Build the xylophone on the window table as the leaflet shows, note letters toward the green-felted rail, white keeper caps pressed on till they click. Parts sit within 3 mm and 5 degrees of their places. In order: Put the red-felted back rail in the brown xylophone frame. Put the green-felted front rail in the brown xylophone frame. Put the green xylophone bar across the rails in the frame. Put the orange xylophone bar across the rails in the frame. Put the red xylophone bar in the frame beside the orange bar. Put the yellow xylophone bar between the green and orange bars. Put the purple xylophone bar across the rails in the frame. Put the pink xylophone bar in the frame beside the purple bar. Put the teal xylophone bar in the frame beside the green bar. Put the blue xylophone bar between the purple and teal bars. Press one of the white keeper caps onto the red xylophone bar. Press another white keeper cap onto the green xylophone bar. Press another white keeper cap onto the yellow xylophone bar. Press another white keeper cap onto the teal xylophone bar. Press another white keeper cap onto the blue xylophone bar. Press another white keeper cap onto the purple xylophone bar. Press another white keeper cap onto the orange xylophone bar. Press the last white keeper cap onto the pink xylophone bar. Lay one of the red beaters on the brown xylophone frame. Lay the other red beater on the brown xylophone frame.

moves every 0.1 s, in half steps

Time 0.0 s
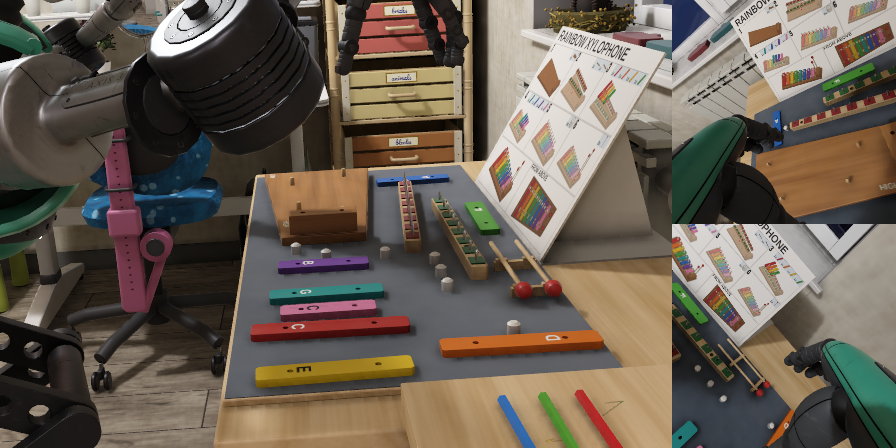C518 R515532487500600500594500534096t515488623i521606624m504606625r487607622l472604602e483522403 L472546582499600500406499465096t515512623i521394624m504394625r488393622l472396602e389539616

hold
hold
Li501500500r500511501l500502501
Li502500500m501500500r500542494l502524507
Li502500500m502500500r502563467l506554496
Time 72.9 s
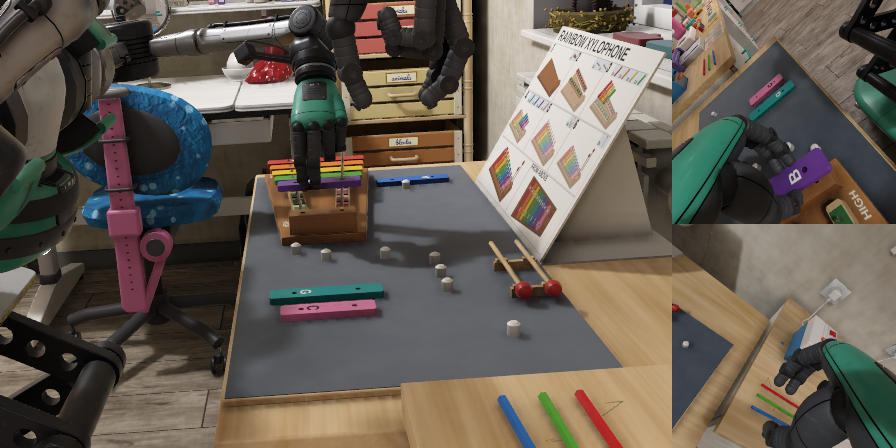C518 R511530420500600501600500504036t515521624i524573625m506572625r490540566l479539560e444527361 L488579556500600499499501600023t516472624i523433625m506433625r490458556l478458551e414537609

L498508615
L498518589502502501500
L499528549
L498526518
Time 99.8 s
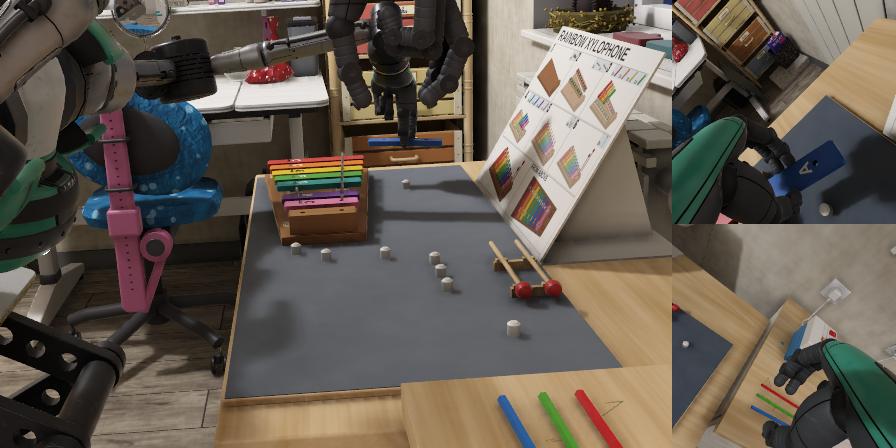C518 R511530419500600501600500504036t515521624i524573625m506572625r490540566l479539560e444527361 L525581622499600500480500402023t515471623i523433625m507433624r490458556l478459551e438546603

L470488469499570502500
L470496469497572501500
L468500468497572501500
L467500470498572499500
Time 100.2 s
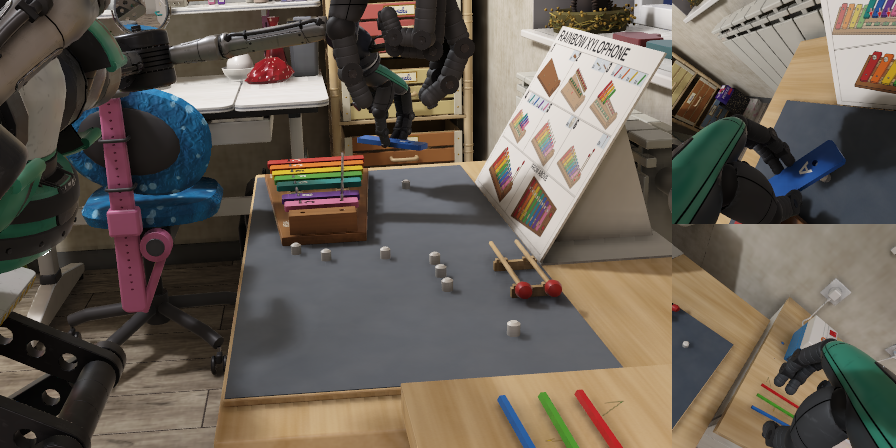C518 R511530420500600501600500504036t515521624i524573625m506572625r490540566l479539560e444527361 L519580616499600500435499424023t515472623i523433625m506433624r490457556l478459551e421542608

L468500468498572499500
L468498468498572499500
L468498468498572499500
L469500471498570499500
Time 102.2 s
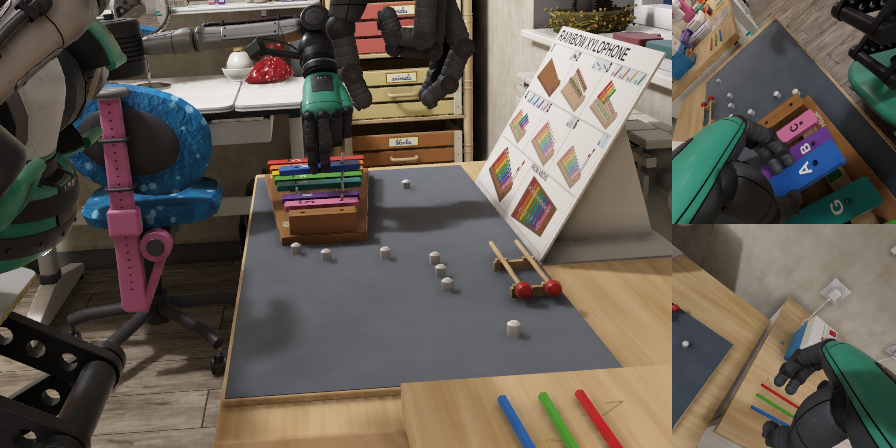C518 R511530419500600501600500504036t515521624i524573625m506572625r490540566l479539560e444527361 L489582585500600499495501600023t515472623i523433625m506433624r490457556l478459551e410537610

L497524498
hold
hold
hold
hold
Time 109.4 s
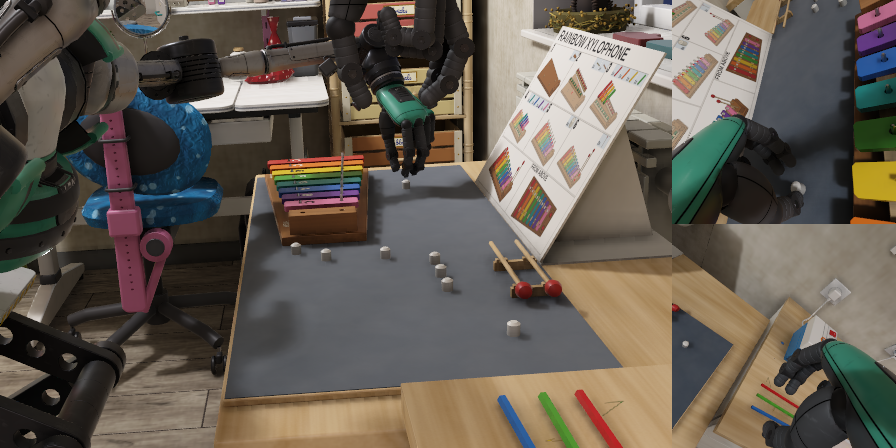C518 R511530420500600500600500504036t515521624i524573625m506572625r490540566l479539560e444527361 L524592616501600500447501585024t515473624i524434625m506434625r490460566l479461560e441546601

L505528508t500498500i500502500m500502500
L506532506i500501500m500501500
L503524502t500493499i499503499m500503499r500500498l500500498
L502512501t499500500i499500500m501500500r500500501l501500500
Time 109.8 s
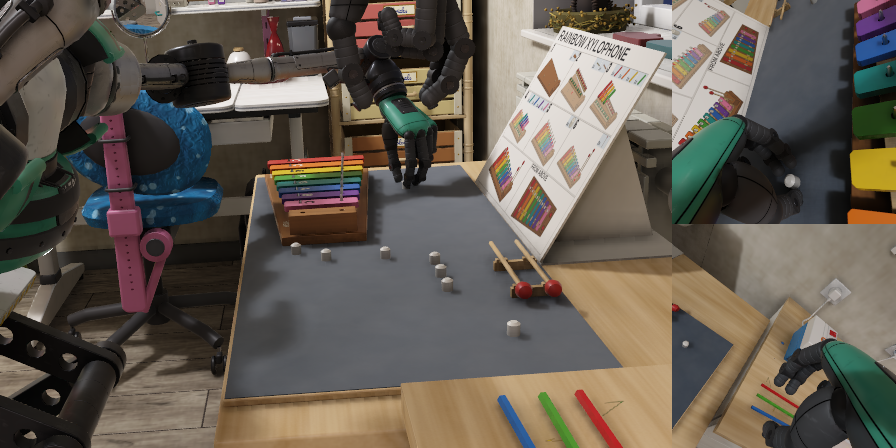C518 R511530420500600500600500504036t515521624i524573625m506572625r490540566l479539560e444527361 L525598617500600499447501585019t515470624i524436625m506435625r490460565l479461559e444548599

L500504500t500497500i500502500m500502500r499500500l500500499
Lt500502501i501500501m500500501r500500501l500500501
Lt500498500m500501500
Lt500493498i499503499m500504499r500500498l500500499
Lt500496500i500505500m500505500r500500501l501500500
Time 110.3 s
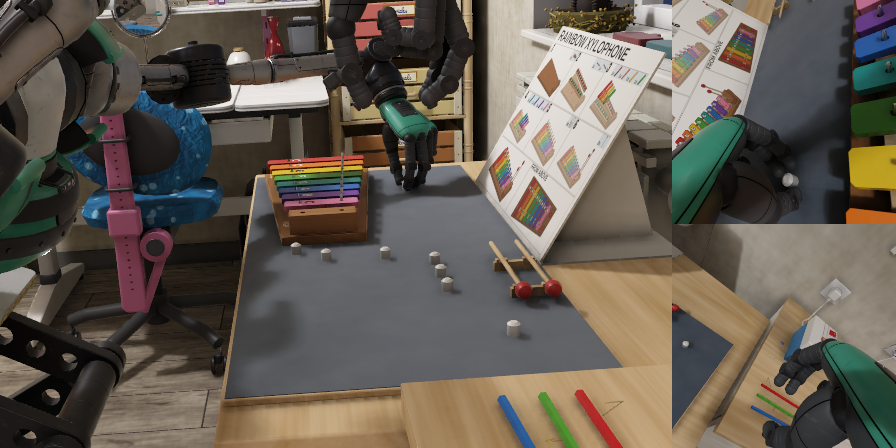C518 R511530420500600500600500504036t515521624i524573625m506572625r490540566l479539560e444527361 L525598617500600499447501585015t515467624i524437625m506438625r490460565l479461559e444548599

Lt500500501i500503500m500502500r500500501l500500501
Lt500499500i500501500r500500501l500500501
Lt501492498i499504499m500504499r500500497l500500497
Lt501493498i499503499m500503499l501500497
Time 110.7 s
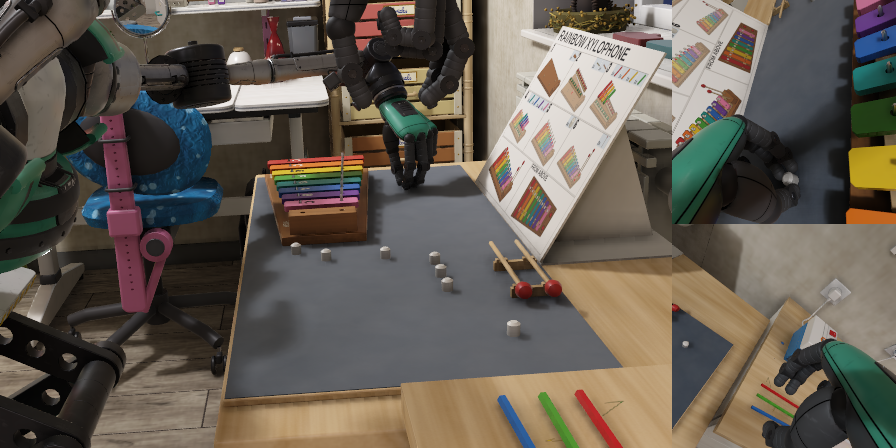C518 R511530420500600500600500504036t515521624i524573625m506572625r490540566l479539560e444527361 L525598617500600499447501585008t515464624i523441625m506440625r490460565l479461559e444548599

Lr500500497
Lt500495499i500503499m500503499r500500497l501499498
Lt500494498l500500498
Li500504499m500504499r500500497l500500498
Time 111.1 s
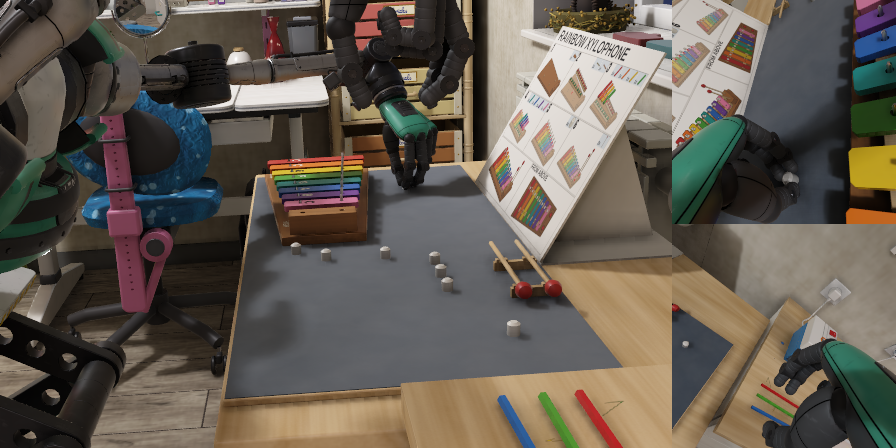C518 R511530420500600500600500504036t515521624i524573625m506572625r490540566l479539560e444527361 L525598617500600499447501585007t515463624i524441625m507441625r490460561l479460555e444548599

L500496500t500493498i499504499r500500497l500500498
L500476500m499504498l500499498
L496450502t501492498i499504499m499505498r500499497l500499498
L477420514l500499498
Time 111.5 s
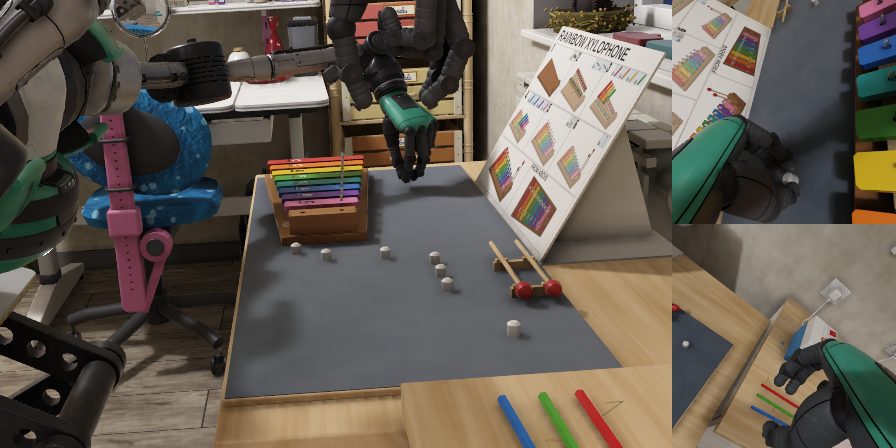C518 R511530420500600500600500504036t515521624i524573625m506572625r490540566l479539560e444527361 L525594618500600499447501585006t515463624i523442625m506442625r490460558l479460553e444547599

L454410530
L425430550t500491497i499505498m500505498r499499499l500499499
L406462561498500499500t500490497i499506498
L399490566t501489496r500498499
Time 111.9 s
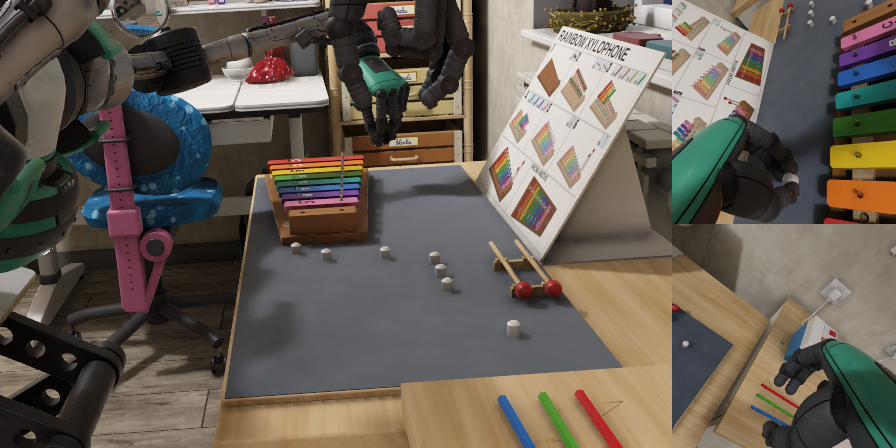C518 R511530419500600501600500504036t515521624i524573625m506572625r490540566l479539560e444527361 L514580624500600500447501585006t515463624i523442625m506442625r490459557l478459551e433542605

L405502560m500506497
L436518540
L469526518
L493522503
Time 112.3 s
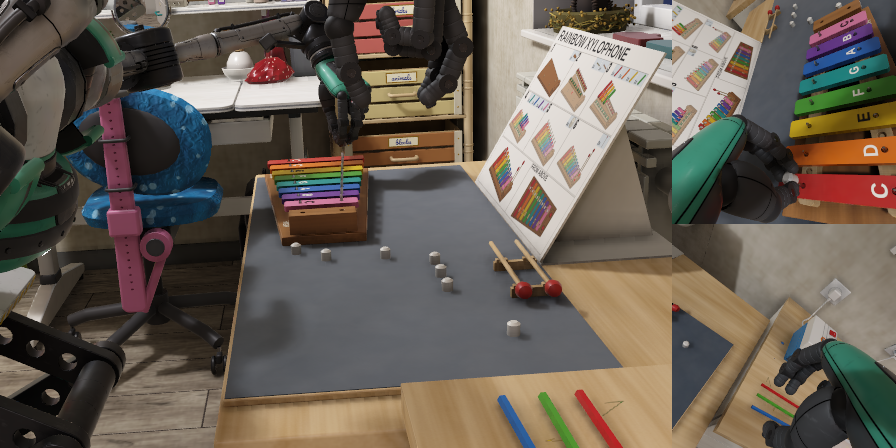C518 R510530420500600501600500504036t515521624i524573625m506572625r490540566l479539560e444527361 L498583635501600499447501585005t515462624i524442625m506442625r490457556l478458551e423542608

L500508500
hold
hold
L500500500
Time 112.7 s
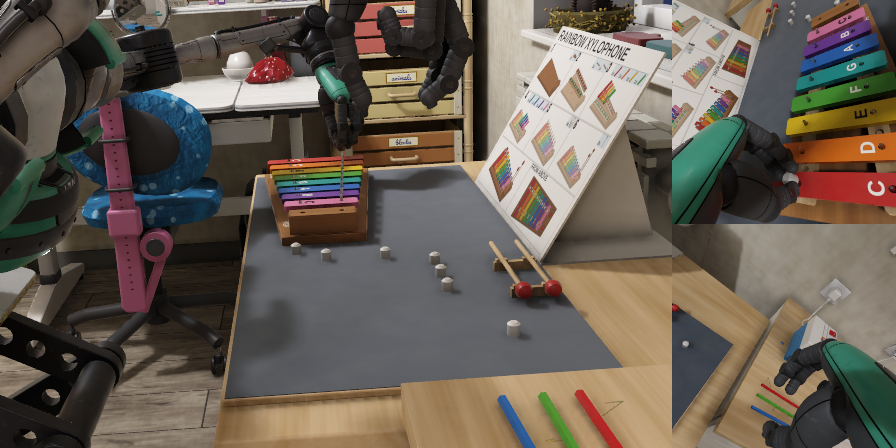C518 R511530420500600501600500504036t515521624i524573625m506572625r490540566l479539560e444527361 L498584635501600499447501585005t515462623i524442625m506442625r490457556l478458551e423542608

L500502500
L500504500502498501500
L499508502
L499510502
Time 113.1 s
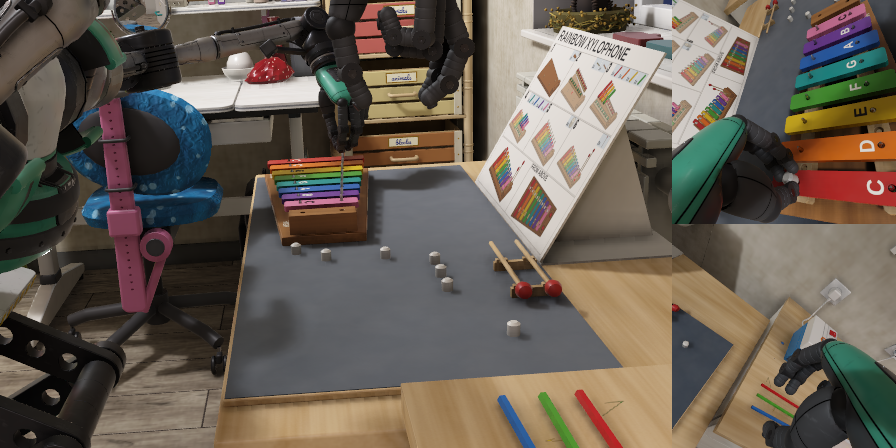C518 R511530420500600500600500504036t515521624i524573625m506572625r490540566l479539560e444527361 L498585635500600500446500584005t515462623i524442625m506442625r490457556l478458551e423542608

L500510500
L500508500
hold
hold
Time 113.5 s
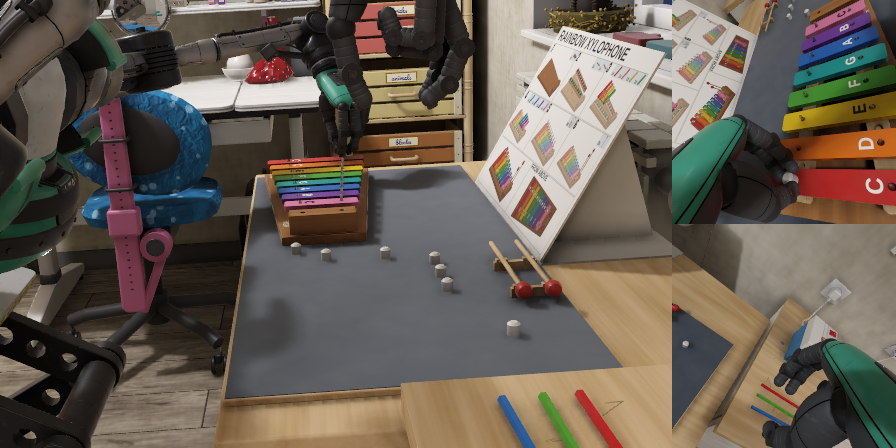C518 R511530420500600500600500504036t515521624i524573625m506572625r490540566l479539560e444527361 L498586635500600500446500584005t515462623i524442625m506442625r490457556l478458551e423542608

Lt500490497i499506498m500505498
hold
L498502499t502484494i498508497m500508497
L498506499t502482493i498509497m499509496
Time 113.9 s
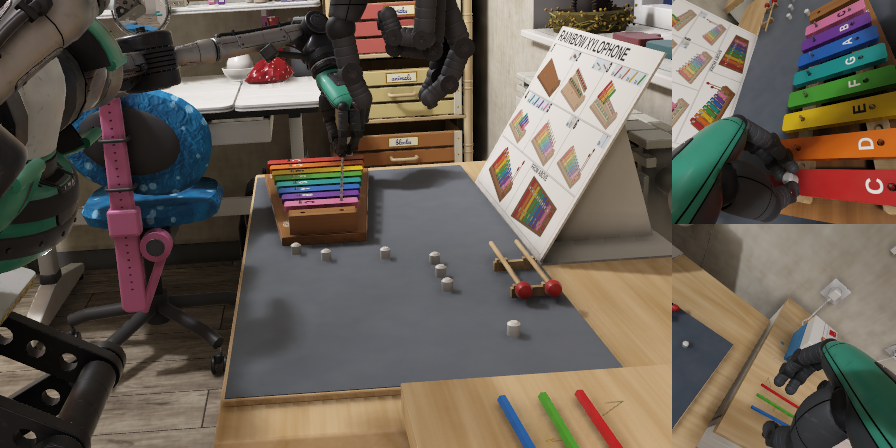C518 R511530420500600500600500504036t515521624i524573625m506572625r490540566l479539560e444527361 L498587635500600500446500584005t515462624i524442625m506442625r490457556l478458551e423542608

L498510499t502481493i498510497
L500512500
L500512500
Li498509496
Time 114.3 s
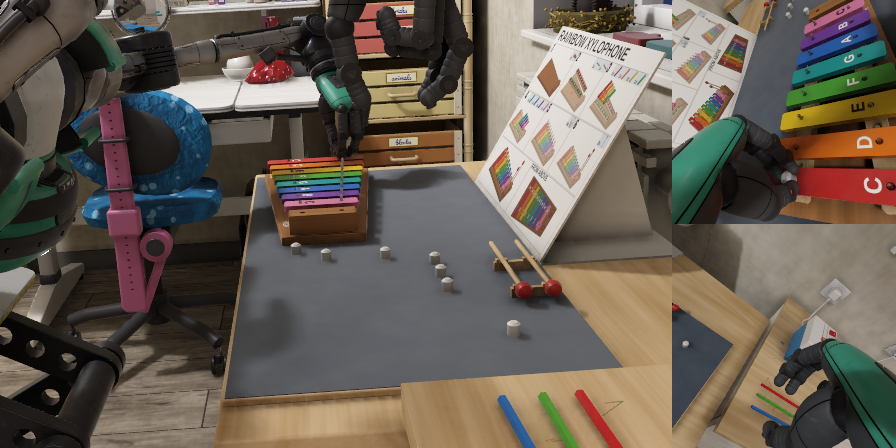C518 R510530419500600501600500504036t515521624i524573625m506572625r490540566l479539560e444527361 L498588635501600500446501584003t515461623i524443625m505443624r490457556l478458551e423543608

L500510500
L500510500
L500510500
hold
L502512501
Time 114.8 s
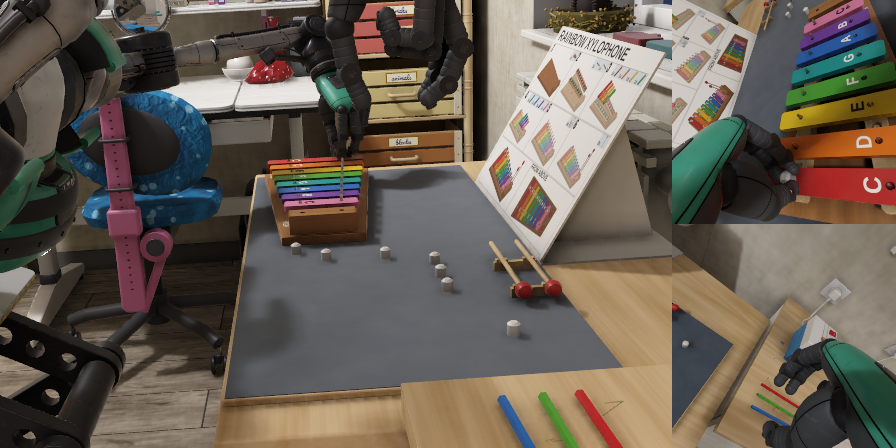C518 R510530419500600501600500504036t515521624i524573625m506572625r490540566l479539560e444527361 L498588635501600500446501584003t515461623i524444624m505443624r490457556l478458551e423543608

hold
hold
hold
L502498501
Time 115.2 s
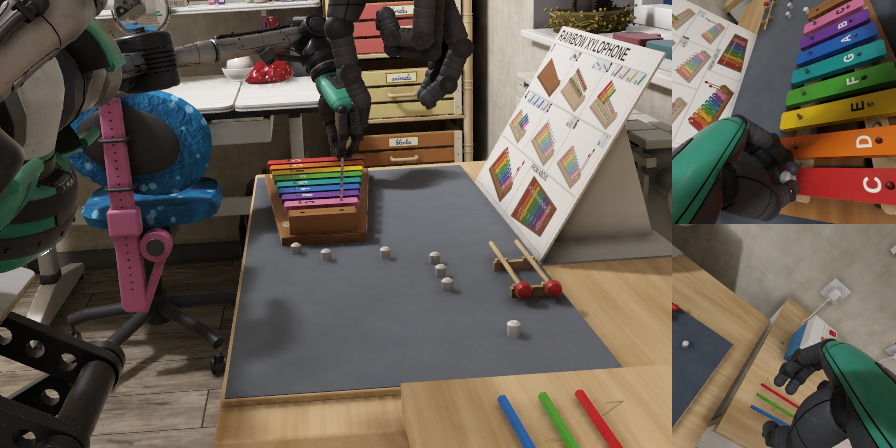C518 R510530419500600501600500504036t515521624i524573625m506572625r490540566l479539560e444527361 L498588635501600500446501584002t516461623i524444624m505443624r490457556l478458551e423543608

L500494500t502483493i498508497
Lt501489495i499504498m501505497r500501502l500501501
Lt500501499i499498500m501498499r500501504l501502505
L500498500t499509501i500494501m501494501r500503507
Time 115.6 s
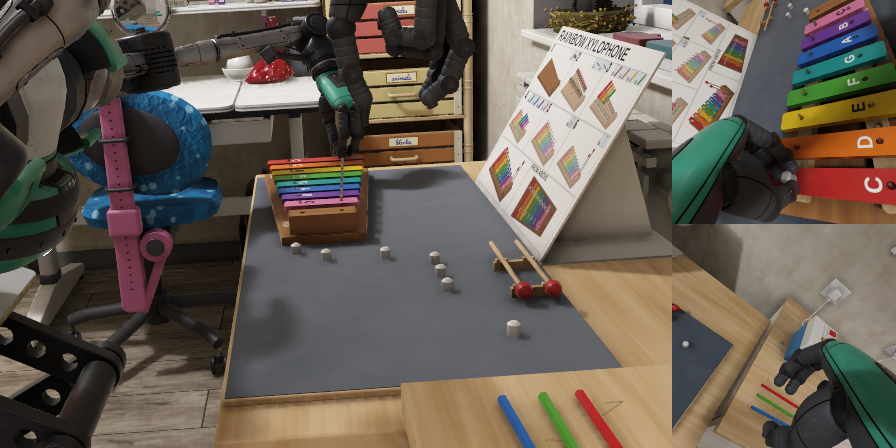C518 R511530420500600500600500504036t515521624i524573625m506572625r490540566l479539560e444527361 L498587635500600500446500584004t516461623i524442625m505442624r490458557l478459552e423543608

Lt499509501i500493500m501494501r500502507l501501506
Lt499508501i500494500m501495501
Lt500503500i500498500m500498500l500500502
Lt500501500r500500502l500500501
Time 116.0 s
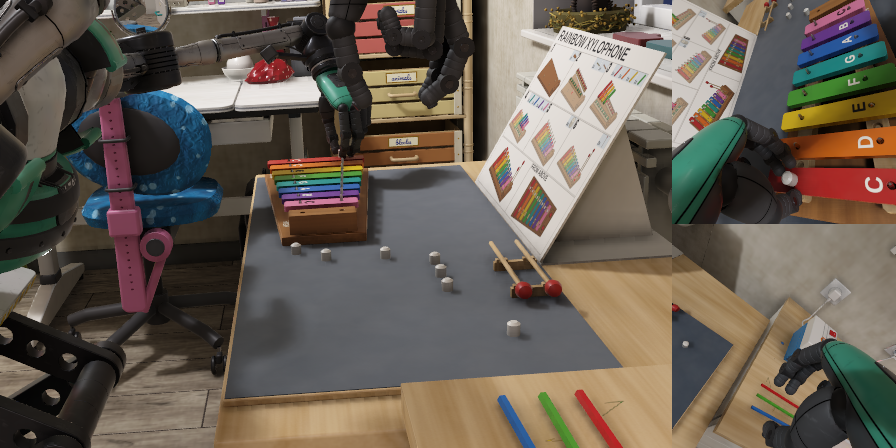C518 R511530420500600500600500504036t515521624i524573625m506572625r490540566l479539560e444527361 L498587635500600500446500584021t515471624i524435625m506435625r490460566l479461559e423543608

hold
hold
L500502500
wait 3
L499496497498500499500
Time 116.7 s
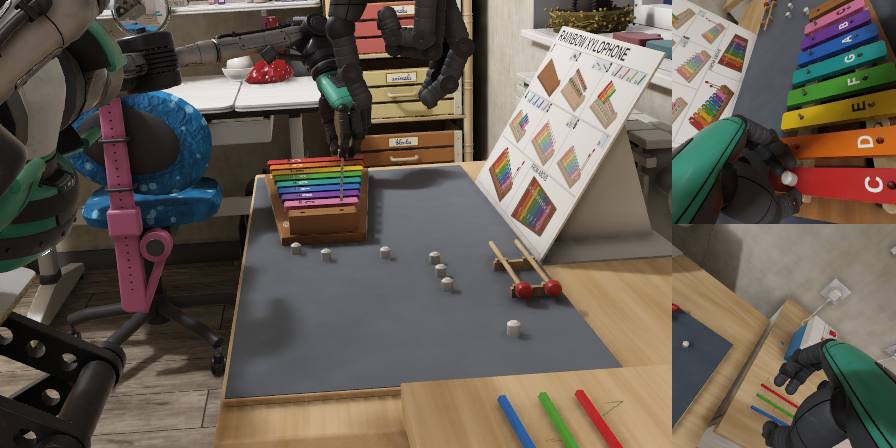C518 R511530420500600500600500504036t515521624i524573625m506572625r490540566l479539560e444527361 L498587635500600500446500584021t515471624i524436625m506435625r490460566l479461559e423543608

L500494496t500498500i500502500m500502500
L499494497t500496500i500504500m500505500
Li500504500
Lt500496500i500505500m500505500
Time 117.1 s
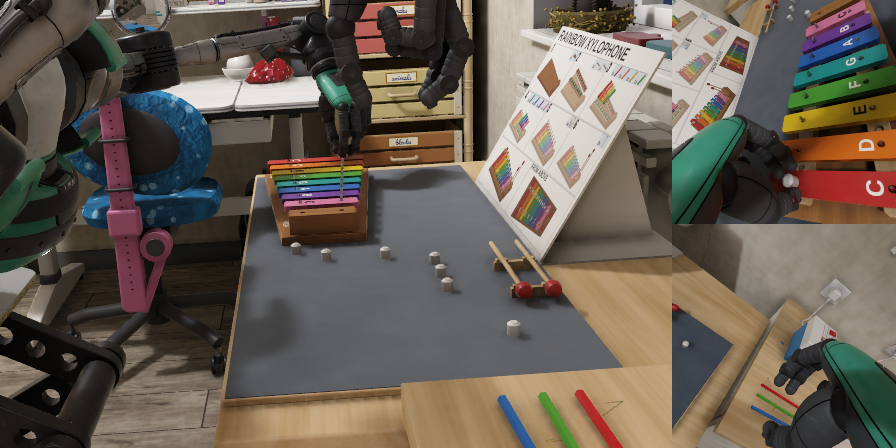C518 R511530420500600500600500504036t515521624i524573625m506572625r490540566l479539560e444527361 L498587635501600499446501584014t515468624i524439625m506439625r490460566l479461559e423542608

Lt500497500i500505500m500505500
Lt500497500i500505500m500505500
Lt500501500i500505500m500500499
Li500505500m500499499
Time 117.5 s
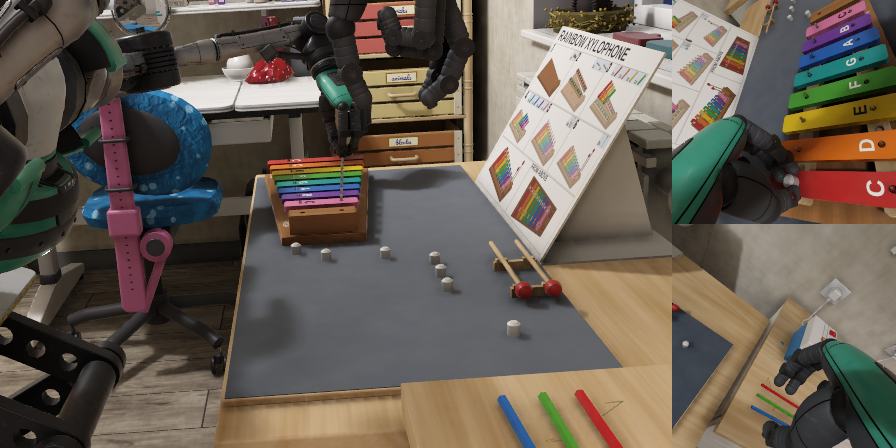C518 R511530419500600501600500504036t515521624i524573625m506572625r490540566l479539560e444527361 L498586635501600499446501584008t515467624i524444626m506442626r490460566l479461559e423542608

Lt500497499i499501499m500503499
Lt501492498i499502498m500506499r500499498l500500499
Lt501490497i499503498m500506498r500500497l500500497
Lt501491498l501500497
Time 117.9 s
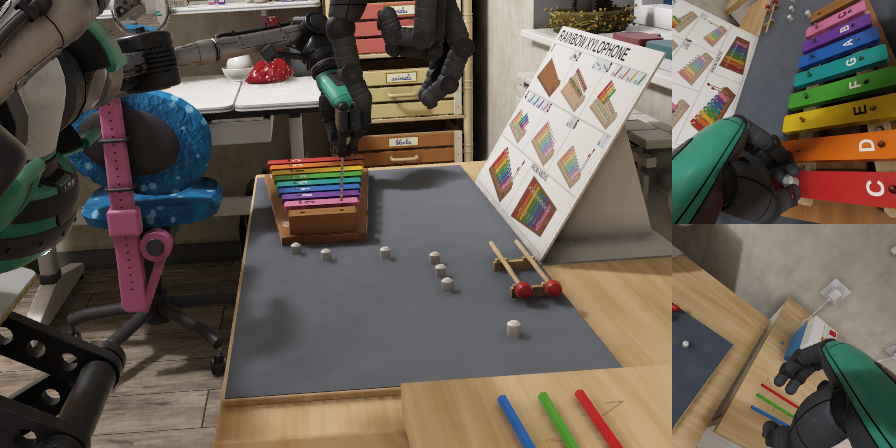C518 R511530420500600501600500504036t515521624i524573625m506572625r490540566l479539560e444527361 L498587635501600499446501584006t515465624i524445625m506443626r490460565l479461558e423542608

Lr500500497
Lr500500497l501499498
Lm499506498l500500498
L500500500t501490497i499504499r500500497l500500498
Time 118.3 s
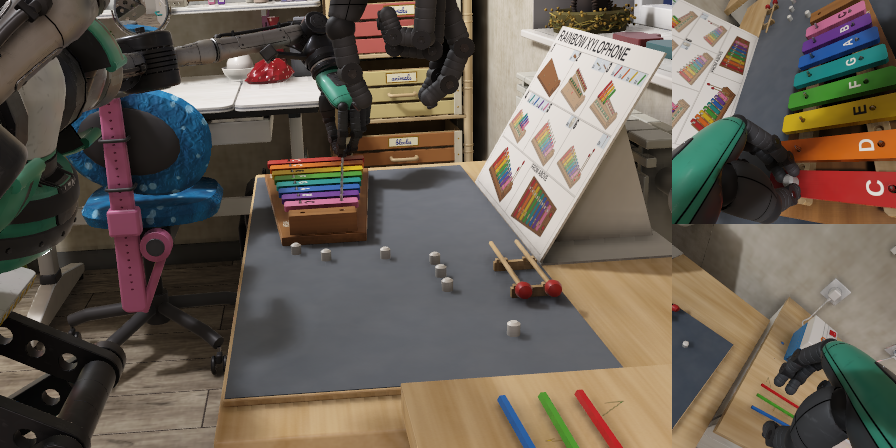C518 R511530420500600500600500504036t515521624i524573625m506572625r490540566l479539560e444527361 L498587635501600499446501584006t515465624i524445625m506443625r491460561l479460555e423542608

L500506500t501484494i498507497m499509496l500500498
L500512500t501483494r499500497l500499498
L500514500t501482493i498508497m500510495r499499498l500499498
L500514500t502480492i498509497m500511495
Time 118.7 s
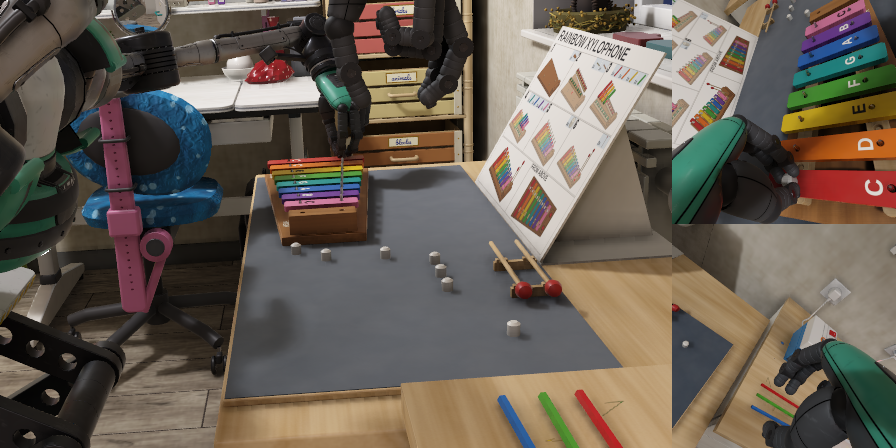C518 R510530419500600501600500504036t515521624i524573625m506572625r490540566l479539560e444527361 L498587635501600499446501584004t516464624i523446625m505444625r490460558l479459552e423543608

Lt502478491i498510496m500512494r500499499l500499499
L500512500t502476490i497511495m500513494r500499499
Ll500499499
L500514500r500499499
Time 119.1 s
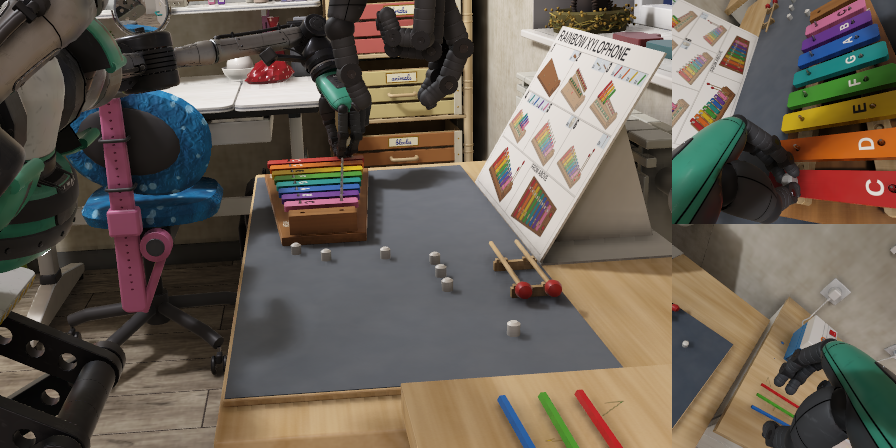C518 R510530419500600501600500504036t515521624i524573625m506572625r490540566l479539560e444527361 L498588635502600499446502584004t516464624i523446625m507444625r490459557l478458551e423543608

hold
L499514502
Lr500499499
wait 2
L501504503t501487496i499506498m499506497
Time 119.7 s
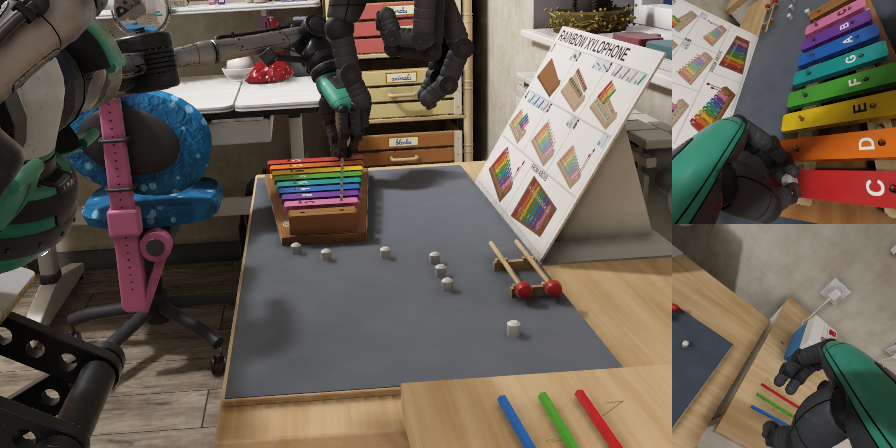C518 R510530419500600501600500504036t515521624i524573625m506572625r490540566l479539560e444527361 L498588635502600499446502584004t516464624i523446625m507444625r490457556l478458551e423543608

L499504502t500499500i500501500m500501500
L499502502t500501500i500499500m500499500
L499498502t500501500i500499500m500499500
L500496500t500502500i499498500m500498500
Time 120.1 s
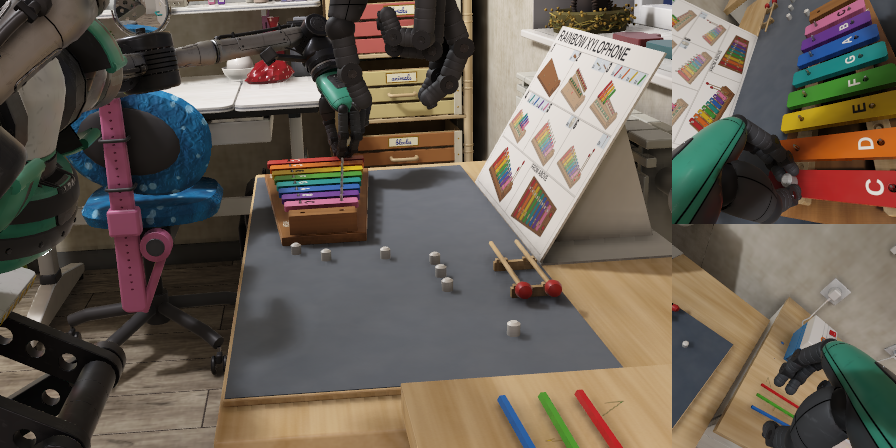C518 R511530419500600501600500504036t515521624i524573625m506572625r490540566l479539560e444527361 L498588635501600499446501584007t516466624i523444625m507442625r490457556l478458551e423543608

Lt500503500i499498500m500498500
L500498500t500506500i500492500m500493500r500501502l500501503
Lt500504500i501491500r500502506
Lt499502500i501494500m500496500r500501505l501502506
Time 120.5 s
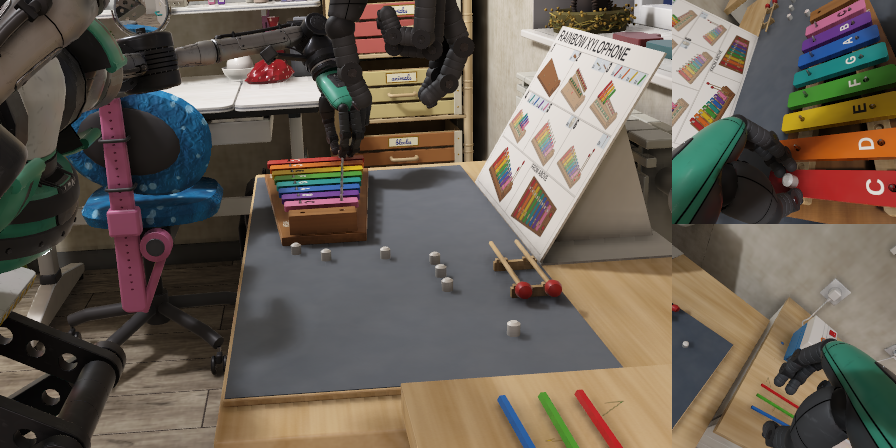C518 R511530420500600500600500504036t515521624i524573625m506572625r490540566l479539560e444527361 L498587635501600499446501584017t516470624i523439625m507437625r490458557l478459552e423543608

L500496500t499501500m500498500r500501503l500501503
L500474500t499501500i500499500r500500502l500500503
L501452491r500500502l500500502
L507456448t500501500r500500502
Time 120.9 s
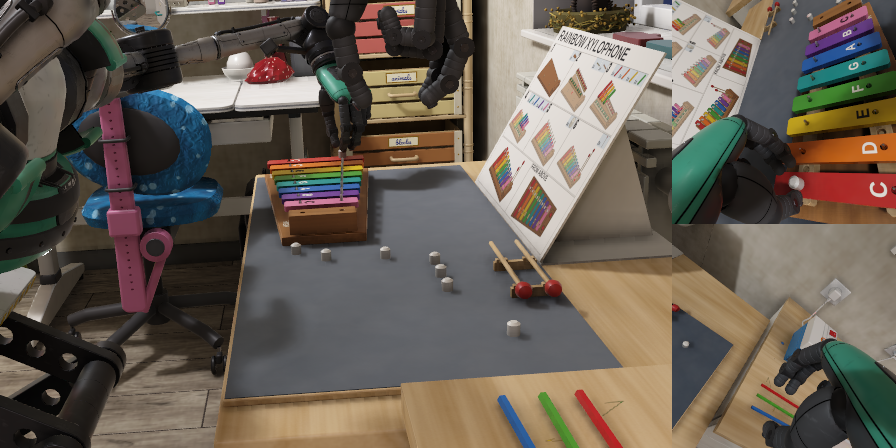C518 R511530420500600500600500504036t515521624i524573625m506572625r490540566l479539560e444527361 L499583634501600499446501584023t515472624i523434625m507434625r490459562l478460557e423542608

L511476398r500500502
L513492368r500500502l500500501
L513496361r500500502
L514500359
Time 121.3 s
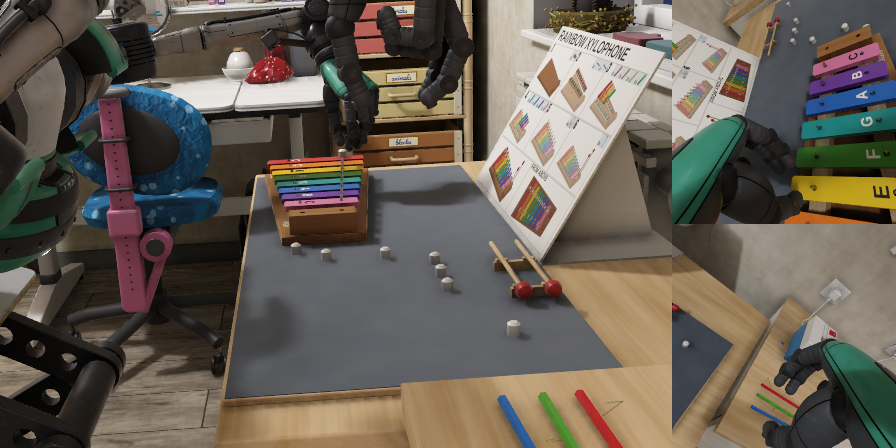C518 R511530419500600500600500504036t515521624i524573625m506572625r490540566l479539560e444527361 L501579611500600500446500584023t515472624i523434625m507434625r490459565l478460559e413538610

L516500360l501501501
L515500362
L516500360
L516500360
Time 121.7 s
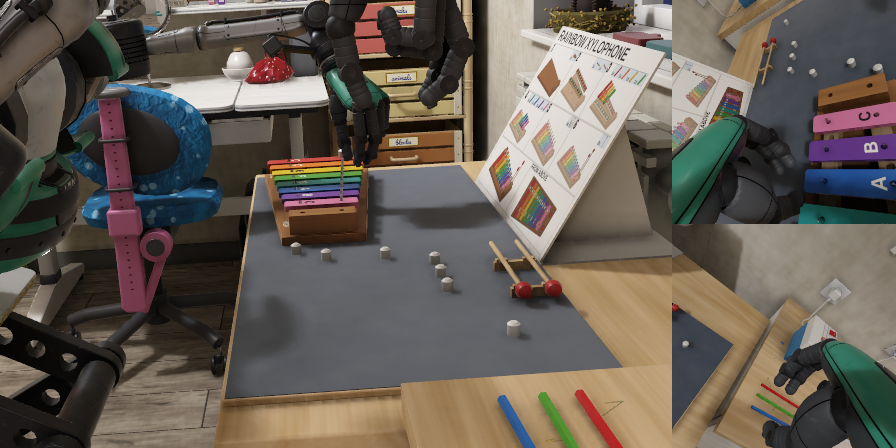C518 R511530420500600500600500504036t515521624i524573625m506572625r490540566l479539560e444527361 L504579583500600500446500584024t515472624i523434625m507434625r490459566l479461560e412538610

L516500360
L515500362e547520494
L515500362500502500500
L516498363
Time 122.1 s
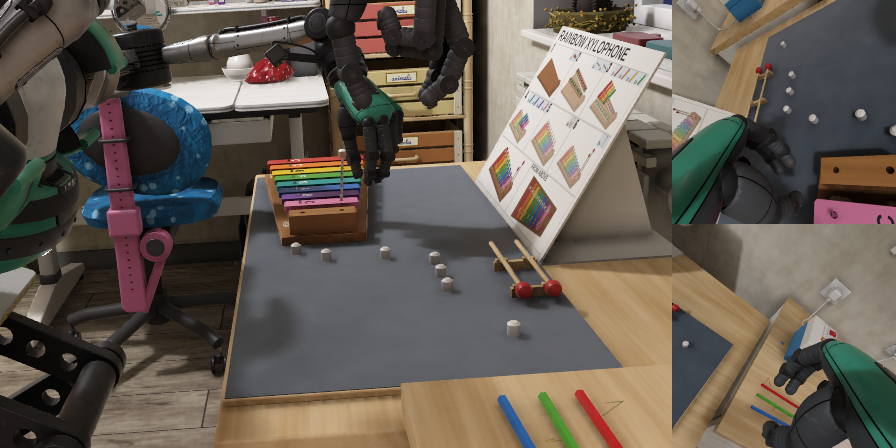C518 R511530420500600500600500504036t515521624i524573625m506572625r490540566l479539560e444527361 L507580555499600500446499584024t515472624i523434625m507434625r490459566l479461560e421542608

L515506365
L513530383
L508556406
L504562446
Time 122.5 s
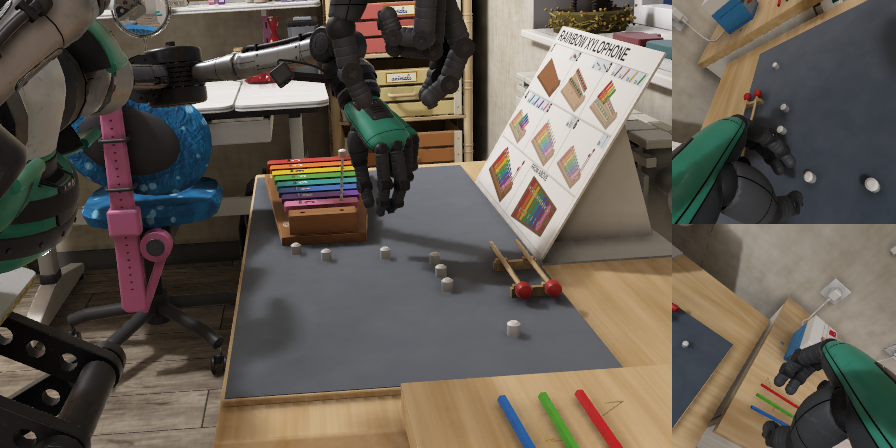C518 R511530419500600500600500504036t515521624i524573625m506572625r490540566l479539560e444527361 L510586531499600501447499585024t515472624i523434625m507434625r490459566l479461560e435549603

L502550478
L501528498
L499510502
hold
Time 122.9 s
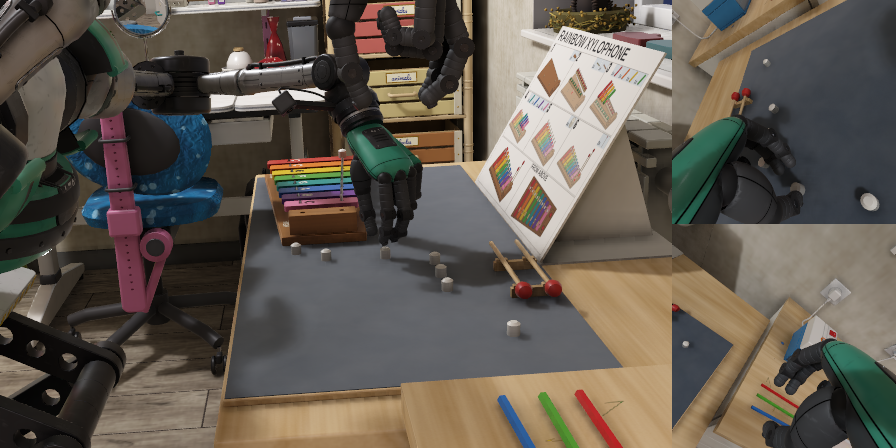C518 R511530420500600500600500504036t515521624i524573625m506572625r490540566l479539560e444527361 L511592528499600500447499585024t515472624i523434625m507434625r490459566l479461560e436552602

L499500502
hold
hold
L504514505e496496502
L508528510498498499500t500498500i500502500m500502500
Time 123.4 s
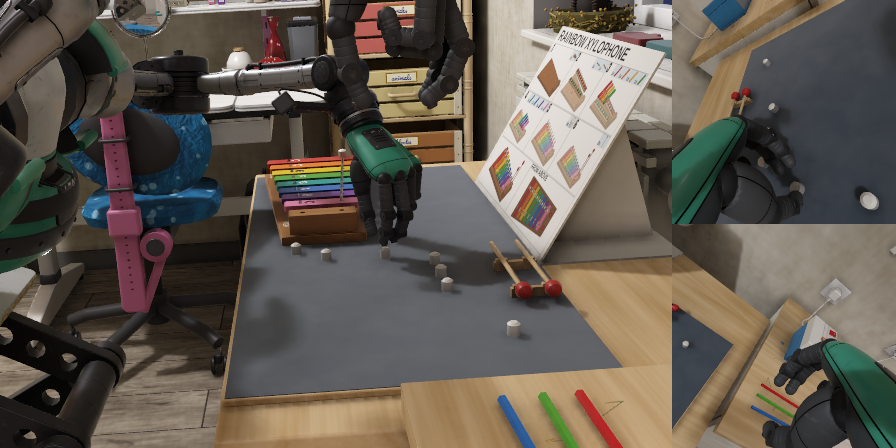C518 R511530420500600501600500504036t515521624i524573625m506572625r490540566l479539560e444527361 L511593529499600500447499585024t515472624i523434625m507434625r490459566l479461560e436552603

L506530509t500496499
L502524504t500498500
L502512501t500497499i500502499m499502499
Lt500500501i500501500m499500500
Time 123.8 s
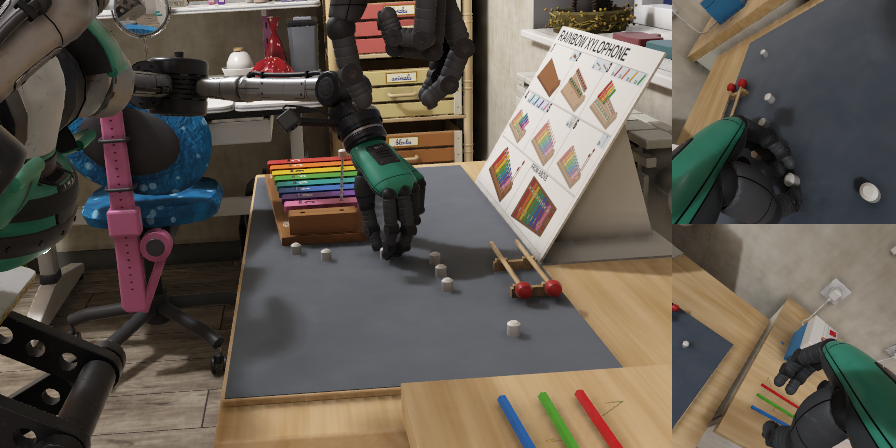C518 R511530420500600500600500504036t515521624i524573625m506572625r490540566l479539560e444527361 L512598530500600499446500584018t515470624i523436625m507436625r490459566l479461560e435552603

Lt500498500i500501500m500502500
Lt500500501
Lt500496500i500504500m500504500
L500500500t500496500m500504500
Lt500499500i500502500m500501500
